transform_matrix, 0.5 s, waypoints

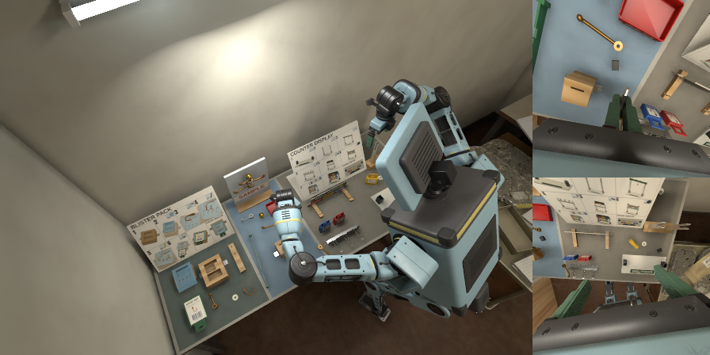R 417 -116 432, 0 0 -100, 0 -100 0, 110. L 523 317 140, -8 -6 -100, -11 -99 7, 7. Base. Camera 78 730 1394, 46 -33 -82, -69 -71 -11
right matrix: 1.000 0.000 0.002 0.417 0.000 -1.000 0.002 -0.116 0.002 -0.002 -1.000 0.432; gripper: 0.110
left matrix: 0.991 -0.106 -0.077 0.523 -0.111 -0.992 -0.063 0.317 -0.070 0.071 -0.995 0.140; gripper: 0.007
base: 0.000 0.000 0.000

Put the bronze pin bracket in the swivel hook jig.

right matrix: 1.000 -0.001 0.001 0.417 -0.001 -1.000 0.002 -0.116 0.001 -0.002 -1.000 0.432
left matrix: 0.799 -0.239 0.551 0.493 -0.152 -0.968 -0.200 0.382 0.581 0.076 -0.810 0.158; gripper: 0.000
